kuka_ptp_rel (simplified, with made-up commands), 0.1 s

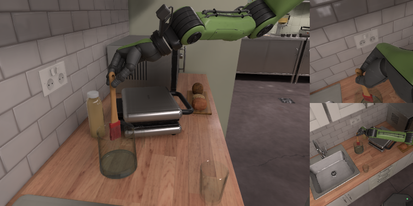R joints 9 42 81 -52 111, 574 -544 264, 70 2 -71, 4 -100 0, 0, tips 15 38 124, 16 56 126, 6 45 63, -10 43 56. Torso joints 930. Camera 852 -114 429, -64 -65 -41, -71 70 0

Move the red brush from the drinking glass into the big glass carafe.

PTP_REL {A1 0.07, A2 -0.89, A3 -3.10, A4 3.98, A5 -1.33}
GRIP(0.1)
